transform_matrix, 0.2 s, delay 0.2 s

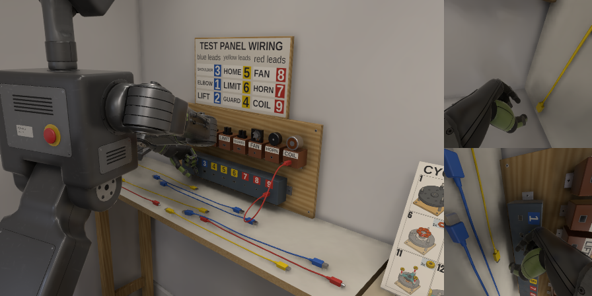R 521 -53 61, -6 -71 -70, 99 -10 2, 15, tips 15 25 124, 16 68 126, 6 44 74, -10 40 66, -22 39 59. L 668 333 62, 23 67 -70, -95 31 -1, 15, tips 15 -25 124, 15 -68 125, 7 -43 74, -10 -41 66, -21 -39 59. Base. Camera -579 -670 509, 88 40 -27, 42 -91 1
right matrix: 0.083 0.995 -0.062 0.521 0.697 -0.103 -0.709 -0.053 -0.712 0.015 -0.702 0.061; gripper: 0.015; thumb: 0.015 0.025 0.124; index: 0.016 0.068 0.126; middle: 0.006 0.044 0.074; ring: -0.010 0.040 0.066; little: -0.022 0.039 0.059
left matrix: -0.211 -0.951 0.227 0.668 -0.673 0.310 0.672 0.333 -0.709 -0.011 -0.705 0.062; gripper: 0.015; thumb: 0.015 -0.025 0.124; index: 0.015 -0.068 0.125; middle: 0.007 -0.043 0.074; ring: -0.010 -0.041 0.066; little: -0.021 -0.039 0.059
base: 0.000 0.000 0.000

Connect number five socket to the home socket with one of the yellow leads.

right matrix: 0.207 0.958 -0.196 0.520 0.676 -0.285 -0.680 -0.053 -0.708 0.008 -0.707 0.063; index: 0.015 0.068 0.126; middle: 0.006 0.043 0.074; little: -0.021 0.039 0.059
left matrix: -0.211 -0.951 0.227 0.668 -0.672 0.310 0.672 0.333 -0.710 -0.011 -0.705 0.062
